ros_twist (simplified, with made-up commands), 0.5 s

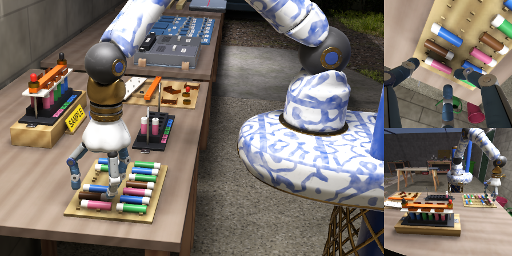R 486 254 60, 0 0 -100, -100 0 0, 53, tips 0 -62 147, 18 11 146, -18 10 147. Base. Camera 269 1100 557, 6 -92 -39, -99 -9 5

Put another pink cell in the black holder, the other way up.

twist: {linear: {x: 0.004, y: 0.004, z: -0.043}, angular: {x: 0.00, y: 0.00, z: 0.00}}
gripper: {position: 0.054}
thumb: {thumb_x: 0.000, thumb_y: 0.000, thumb_z: 0.000}
index: {index_x: 0.000, index_y: 0.000, index_z: 0.000}
middle: {middle_x: 0.000, middle_y: 0.000, middle_z: 0.000}
cmd_vel: {linear: {x: 0.000, y: 0.000}, angular: {z: 0.000}}
